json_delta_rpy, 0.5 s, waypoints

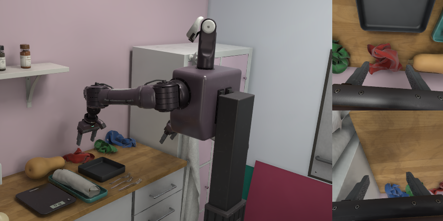R 409 -225 1003, 50 -1 -87, 0 100 -1, 80. L 663 134 1011, 30 0 -95, 0 100 0, 79. Base. Camera -764 1255 1708, 60 -75 -27, -77 -64 6

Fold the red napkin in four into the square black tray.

{"right": {"position": {"x": 0.0, "y": -0.1, "z": 0.0}, "rotation": {"roll": 0.1, "pitch": 0.0, "yaw": 0.0}}, "left": {"position": {"x": 12.7, "y": -16.1, "z": 0.2}, "rotation": {"roll": 0.0, "pitch": -0.8, "yaw": 0.0}}, "base": {"forward": 0.1, "left": -0.2, "turn_left": 0.0}}
